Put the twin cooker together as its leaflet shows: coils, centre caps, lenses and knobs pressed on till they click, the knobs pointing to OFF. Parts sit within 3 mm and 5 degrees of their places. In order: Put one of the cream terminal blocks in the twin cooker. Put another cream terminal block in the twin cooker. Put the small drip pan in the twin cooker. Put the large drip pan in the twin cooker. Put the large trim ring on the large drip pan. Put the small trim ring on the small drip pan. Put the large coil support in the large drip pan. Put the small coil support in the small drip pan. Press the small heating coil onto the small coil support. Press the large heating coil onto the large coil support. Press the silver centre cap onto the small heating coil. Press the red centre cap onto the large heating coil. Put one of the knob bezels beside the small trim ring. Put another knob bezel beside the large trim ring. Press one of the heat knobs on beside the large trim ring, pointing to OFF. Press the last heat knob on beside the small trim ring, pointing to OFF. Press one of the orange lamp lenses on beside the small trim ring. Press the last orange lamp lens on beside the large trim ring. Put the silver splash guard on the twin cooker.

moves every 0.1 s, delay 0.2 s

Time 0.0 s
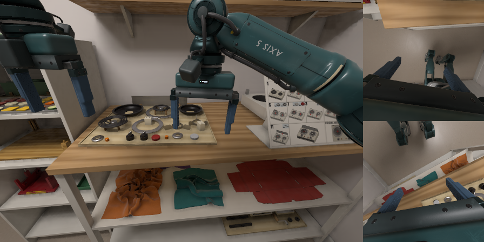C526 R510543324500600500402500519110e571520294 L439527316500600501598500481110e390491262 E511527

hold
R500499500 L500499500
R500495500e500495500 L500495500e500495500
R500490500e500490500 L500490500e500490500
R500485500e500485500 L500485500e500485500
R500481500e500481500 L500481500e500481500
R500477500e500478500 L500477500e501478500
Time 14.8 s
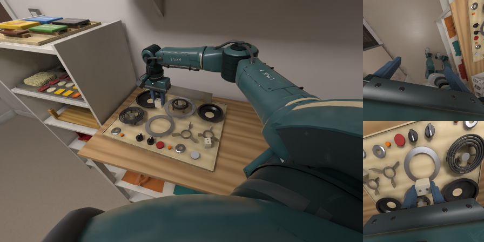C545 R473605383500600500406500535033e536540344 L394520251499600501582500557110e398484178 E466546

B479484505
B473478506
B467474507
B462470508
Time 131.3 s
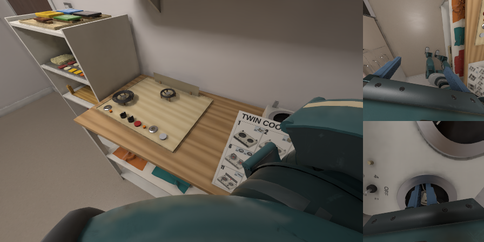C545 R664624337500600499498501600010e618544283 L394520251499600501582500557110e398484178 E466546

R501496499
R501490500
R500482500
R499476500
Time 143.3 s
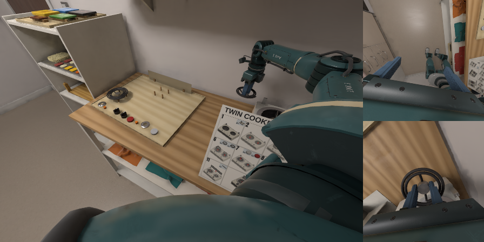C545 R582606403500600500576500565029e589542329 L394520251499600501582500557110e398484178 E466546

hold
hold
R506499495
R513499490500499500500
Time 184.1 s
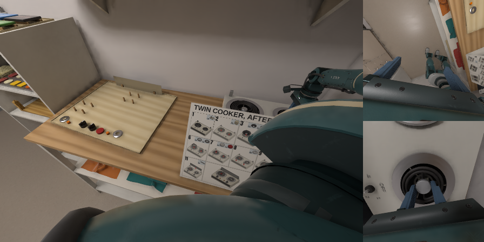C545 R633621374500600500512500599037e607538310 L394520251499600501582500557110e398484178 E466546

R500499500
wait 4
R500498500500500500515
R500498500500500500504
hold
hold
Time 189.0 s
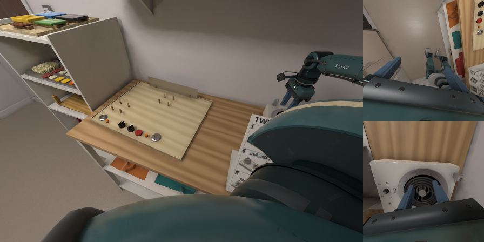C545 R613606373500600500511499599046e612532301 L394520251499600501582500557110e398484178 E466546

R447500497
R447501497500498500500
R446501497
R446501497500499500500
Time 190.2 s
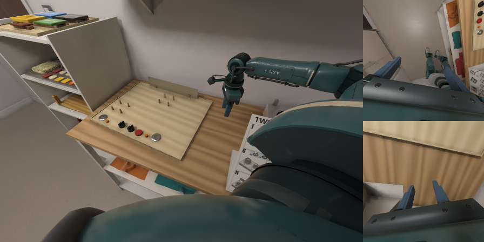C545 R543607370500600500504500600046e597544322 L394520251499600501582500557110e398484178 E466546

R447501497500498500500e466514524
R446501497500498500500e463512523
R446500497500498500500
R447501497500498500500
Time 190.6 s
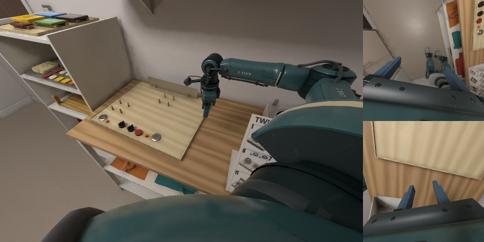C545 R516608369500600500501500600046e582549333 L394520251499600501582500557110e398484178 E466546

R446501497
R447501497500498500500
R447500497
R446500497
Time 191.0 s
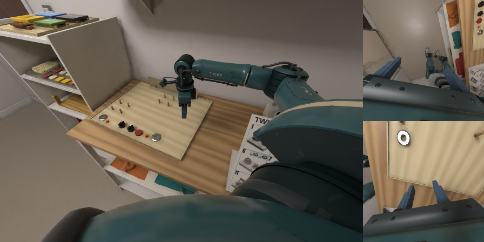C545 R493608368500600500498500600046e563553341 L394520251499600501582500557110e398484178 E466546

R446501497501498501500
R447501497
R447502497500498500500
R448506497
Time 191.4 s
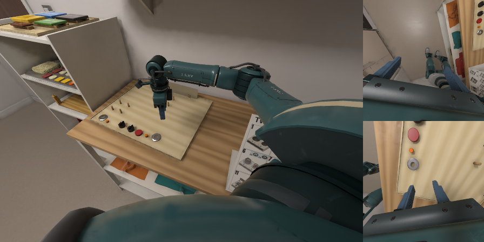C545 R470609366500600500496500600046e541555343 L394520251499600501582500557110e398484178 E466546

R452517498
R458528498501499501500
R472536499
R485537500501499501500
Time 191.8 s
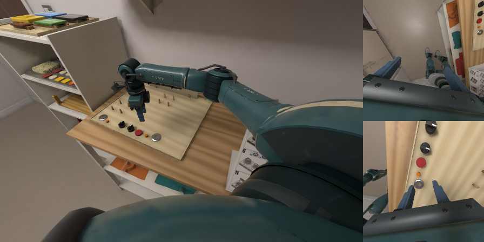C545 R449616365501600499495501600046e518557339 L394520251499600501582500557110e398484178 E466546

R495530501
R499520501
R500510500
hold
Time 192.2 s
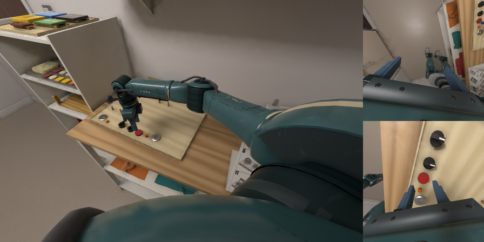C545 R445628365500600500494500600046e512562335 L394520251499600501582500557110e398484178 E466546

hold
hold
hold
hold
hold
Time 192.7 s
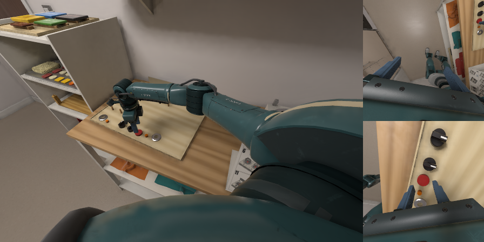C545 R445629365500600500494500600046e512562335 L394520251499600501582500557110e398484178 E466546

R500505500
R499511500
R498517500500499499500
R498519500
R499516500
R500511500
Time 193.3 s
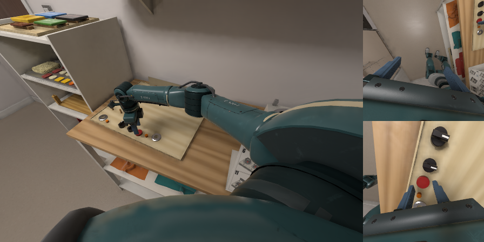C545 R444635365501600500493500600046e510564332 L394520251499600501582500557110e398484178 E466546

hold
R500502500
R500500500500500501482
hold
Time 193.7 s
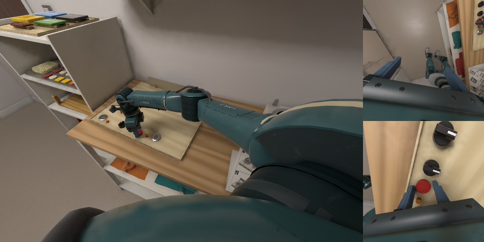C545 R444638365501600500493500600046e509566331 L394520251499600501582500557110e398484178 E466546

hold
hold
hold
hold
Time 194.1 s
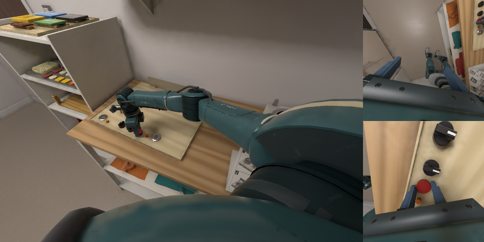C545 R444638365500600500493500600037e509566332 L394520251499600501582500557110e398484178 E466546

R500492500
R500481500
R501467500
R505457500
R515454500
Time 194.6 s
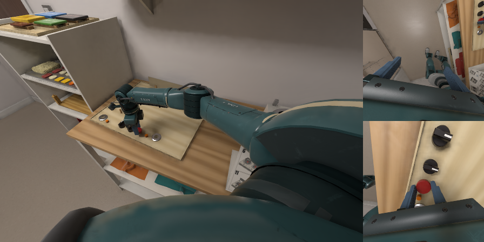C545 R445628365500600500493500600037e512562334 L394520251499600501582500557110e398484178 E466546

R527455501499500499500
R540466501
R550479501
R555491501499499500500
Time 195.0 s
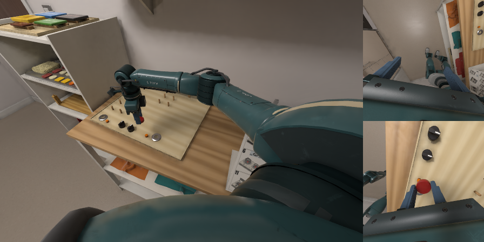C545 R458611366500600500493500600037e526555341 L394520251499600501582500557110e398484178 E466546

R557498501
R557501501
R558501500
R558501501
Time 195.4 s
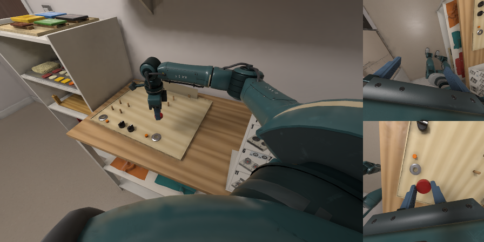C545 R479609366499600500492500600037e550555343 L394520251499600501582500557110e398484178 E466546

R557501501500499499500
R557501501
R557500501
R556501501
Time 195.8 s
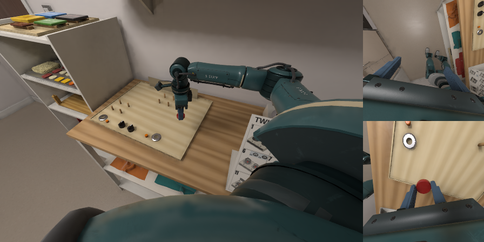C545 R504610366500600500491500600037e573552337 L394520251499600501582500557110e398484178 E466546

R557501501499499500500
R557500501
R557500501
R555500501
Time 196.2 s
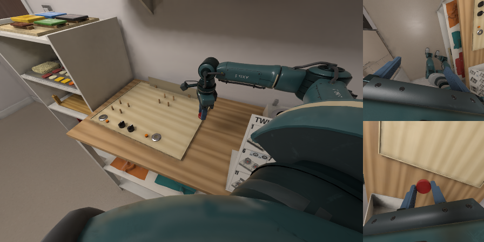C545 R532610366500600500490500600037e592547327 L394520251499600501582500557110e398484178 E466546

R556500501
R557500501500499499500
R557500501
R556500501
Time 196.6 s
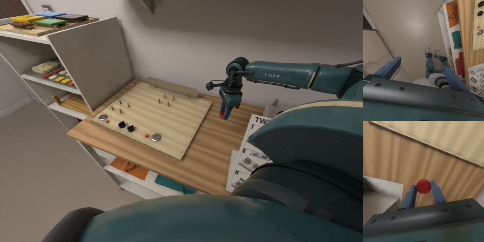C545 R556610367501600500489501599037e604539314 L394520251499600501582500557110e398484178 E466546

R556501501500500500500
R556501501e513489477
R557500501
R556500502
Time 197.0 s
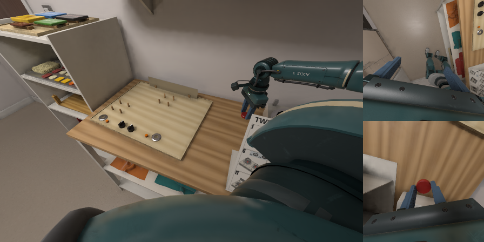C545 R580610367500600499489501599037e611533304 L394520251499600501582500557110e398484178 E466546

R557500501500499499500
R557500501
R557500501
R556500501
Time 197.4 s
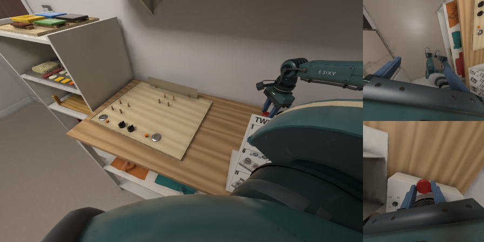C545 R602610367501600499488501599037e613530298 L394520251499600501582500557110e398484178 E466546

R554501501e501506499
R550502501501499500500e500507503
R542505501
R526511501
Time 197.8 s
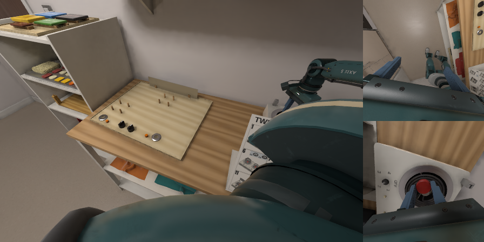C545 R628610367500600500488500599037e613531298 L394520251499600501582500557110e398484178 E466546

R510514501
R501509500
R500503499
R500500500
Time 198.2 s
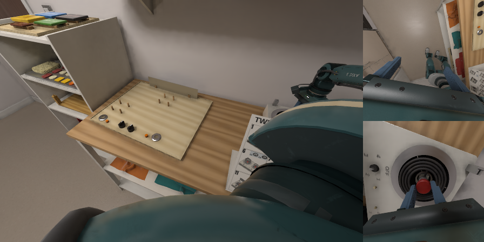C545 R632615368500600500487500599037e612533300 L394520251499600501582500557110e398484178 E466546

hold
hold
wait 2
R500503500
R499506500
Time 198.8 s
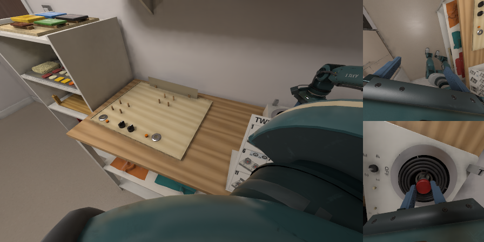C545 R632615368500600500487500599037e612533301 L394520251499600501582500557110e398484178 E466546

R499507501
R500506500
R500504500
hold
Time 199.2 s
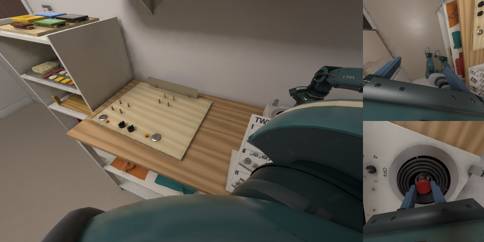C545 R632618368500600500487500599037e612533302 L394520251499600501582500557110e398484178 E466546

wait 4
R501499500
hold
hold
hold
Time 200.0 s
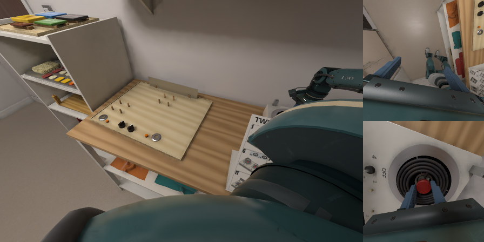C545 R632618368501600500487500599037e612534302 L394520251499600501582500557110e398484178 E466546

R500501500
R500503500
R500505500
R500505500
R500505499
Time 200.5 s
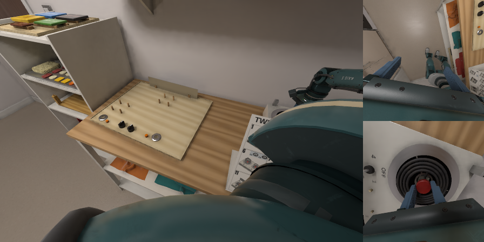C545 R632619368501600500487500599037e612534302 L394520251499600501582500557110e398484178 E466546

R499505500
R499506500
R500505500
R500507500
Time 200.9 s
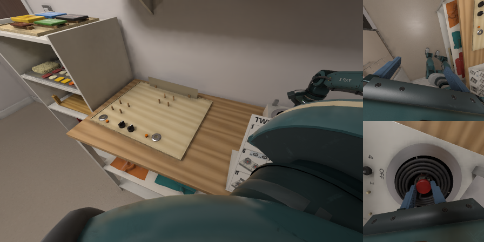C545 R632620368501600500488500599037e611534303 L394520251499600501582500557110e398484178 E466546

R500509500
R500500501
R500499500
hold
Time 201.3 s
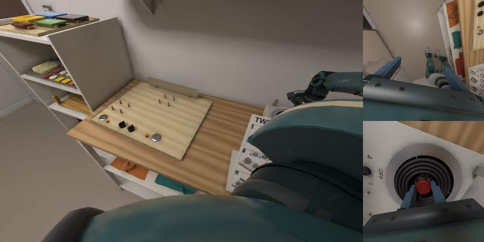C545 R632621368500600500487500599037e611534303 L394520251499600501582500557110e398484178 E466546

hold
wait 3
R500498500
hold
hold
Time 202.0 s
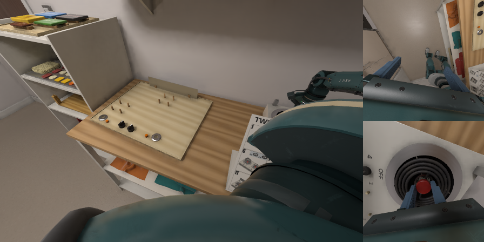C545 R632621368500600500487500599037e611534303 L394520251499600501582500557110e398484178 E466546

hold
R500499500
hold
hold
hold
R500500500
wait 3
R500500500500500500515
R500500500500500500505
hold
hold
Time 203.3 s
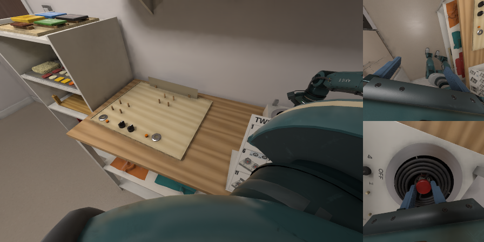C545 R632621368500600500487500599044e611534303 L394520251499600501582500557110e398484178 E466546

R500498500
R500489500
R498480500
R488472499500501500500
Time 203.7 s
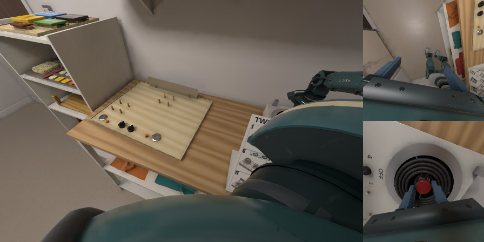C545 R632620368500600500487500599042e612534302 L394520251499600501582500557110e398484178 E466546

R481471498500502500500
R487482499
R495494500
hold
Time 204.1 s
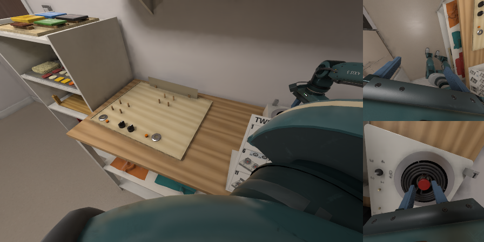C545 R627608368501600501489500599042e614530297 L394520251499600501582500557110e398484178 E466546

R500501500
hold
hold
R499501500
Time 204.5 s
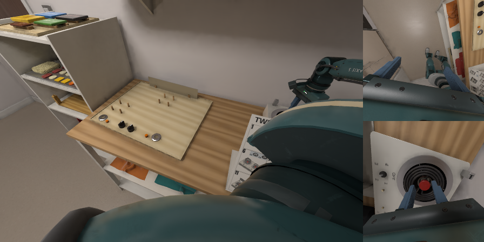C545 R627608367501600500489500599042e613530297 L394520251499600501582500557110e398484178 E466546

hold
hold
hold
Re501504500
Re502508498
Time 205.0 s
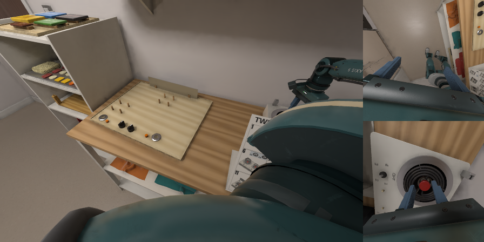C545 R626609367500600500489500599042e613530297 L394520251499600501582500557110e398484178 E466546

Re503511497
hold
Re502510498
R500500500e502512497
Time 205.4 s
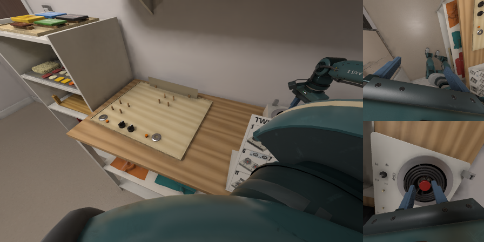C545 R626609367500600500489500599042e614534296 L394521251499600501582500557110e398484178 E466546

Re502512498
Re500511499
Re500510499
Re500508499 Le500499500
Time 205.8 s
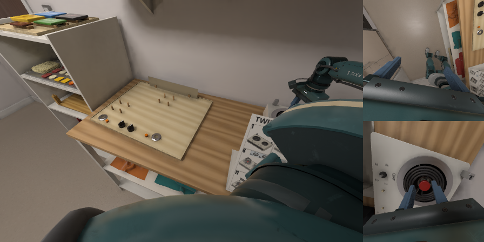C545 R626608367500600500489500599042e615537295 L394520251499600501582500557110e398484178 E466546

hold
hold
hold
R476499499500502500500
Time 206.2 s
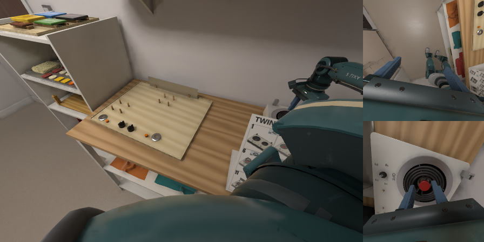C545 R626608367500600500489500599042e615539295 L394520251499600501582500557110e398484178 E466546

R452499497500503500500
R442499496500504500500
R443500496499505500517
R443500497499505500500e497502507 Le500499500
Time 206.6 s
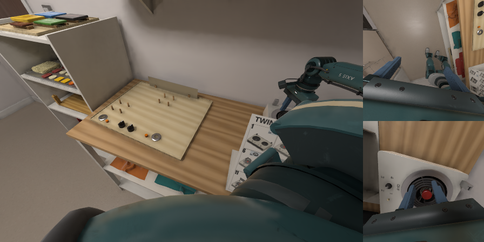C545 R607608366501600500494500600043e616538293 L394520251499600501582500557110e398484178 E466546

R443500497500505501500e496503510
R442500496500506501500e495501513
R443500496500506500500e492500518
R444500497500506500500e490501521
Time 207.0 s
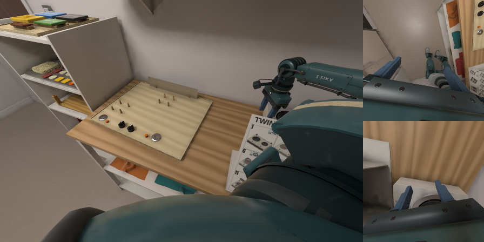C545 R583609365501600500502500600059e614539298 L394520251499600501582500557110e398484178 E466546

R444500497500506501500
R444500496500506501500
R444499496500506501500
R443500496499506500500
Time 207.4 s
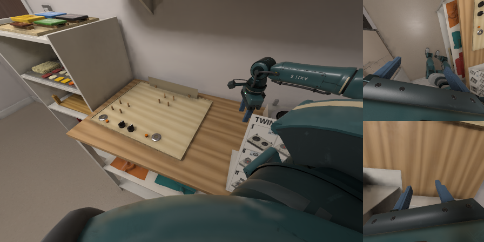C545 R558608364500600500511500599059e609539308 L394520251499600501582500557110e398484178 E466546

R443500497499507500500
R443500497500507500500
R444500496500506501500e469499532
R444500496500506501500
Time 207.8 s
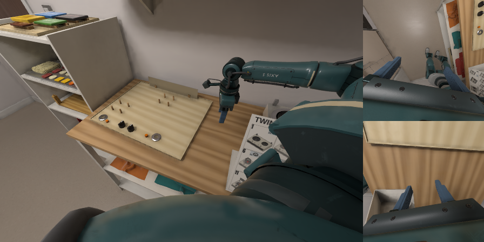C545 R534608362501600500521500598059e598540322 L394520251499600501582500557110e398484178 E466546

R443499497500506500500
R443500496500506500500
R443500497500506501500
R444500497500506501500
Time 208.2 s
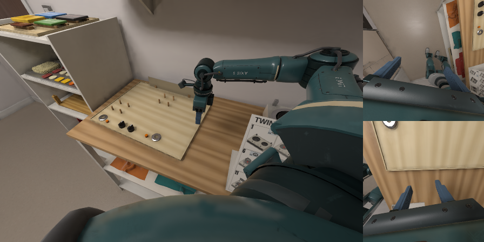C545 R509609361501600499530500596059e581540335 L394520251499600501582500557110e398484178 E466546

R444500496501506500500e452499518
R445502496501505500500e448498515
R445506497500505500500e450503510
R449517497500505501500e452512506
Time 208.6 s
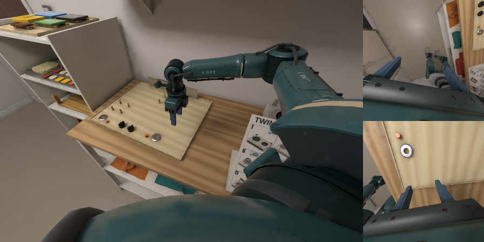C545 R488609359501600500537500593059e559540343 L394520251499600501582500557110e398484178 E466546

R457529497500504501500e457516502
R471538498500503500500e468519499
R484539500501503501500e478519498
R494532501
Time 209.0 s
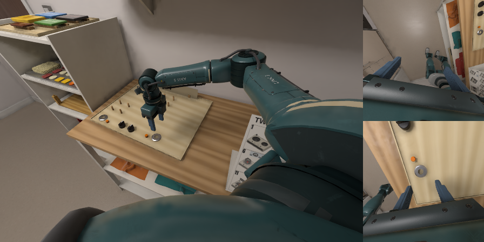C545 R469620358501600499543501590059e540546344 L394520251499600501582500557110e398484178 E466546

R499522500
R501511500500500500500
hold
R500500500
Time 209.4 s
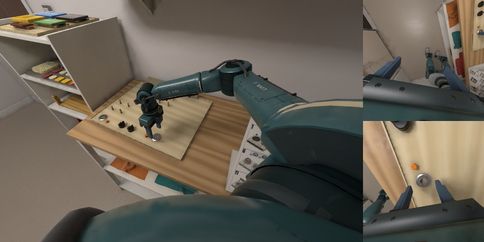C545 R468630358500600500544500590059e537551343 L394520251499600501582500557110e398484178 E466546

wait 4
R501505500
R501511500
R501516500
R500517501501500500500
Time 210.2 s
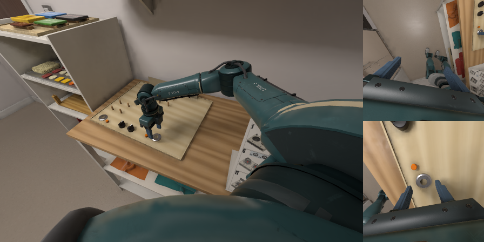C545 R468632358500600500544500590059e537552343 L394520251499600501582500557110e398484178 E466546

R500514500
R500510500
R499505500
hold
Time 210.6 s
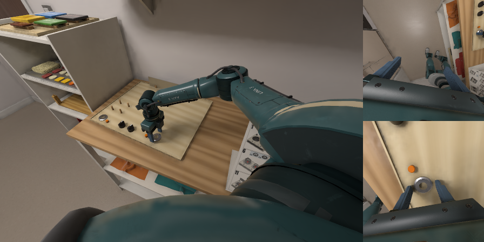C545 R468638358500600500544500590059e536555342 L394520251499600501582500557110e398484178 E466546

R500500500
R501500500500500500480
hold
R500500500
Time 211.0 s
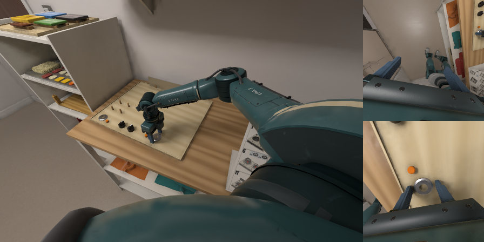C545 R468639358500600500544500590058e535556342 L394520251499600501582500557110e398484178 E466546

hold
hold
hold
R500491500500500500490
R500481500
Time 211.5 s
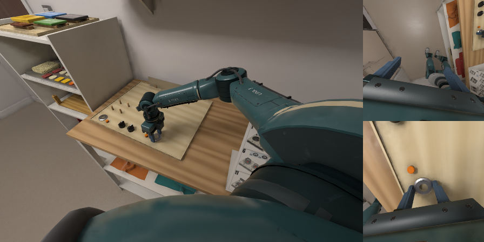C545 R468639358500600500544500590047e535556342 L394520251499600501582500557110e398484178 E466546

R501467501
R503461500
R503472500
R501490500
